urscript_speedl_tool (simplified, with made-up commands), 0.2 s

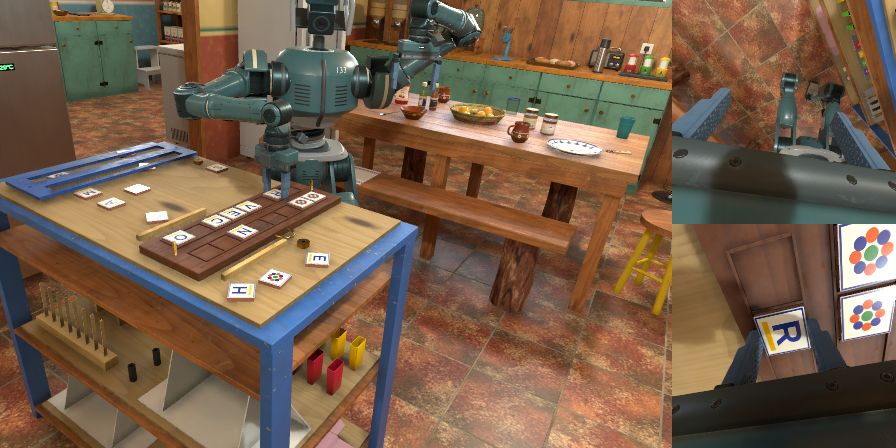R -127 506 1229, 0 100 0, 83 0 -55, 49. L 244 247 1474, 0 100 0, -98 0 -20, 110. Base. Camera 557, 3 43 90, 100 -7 0

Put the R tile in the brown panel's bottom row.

right: speedl(in_tool([0.000, 0.000, 0.006, 0.00, 0.00, 0.00]), a=5)
right: rq_move(162)
left: speedl(in_tool([0.000, 0.000, 0.000, 0.00, 0.00, 0.00]), a=5)
left: rq_move(0)
set_base([0.000, 0.000, 0.00])
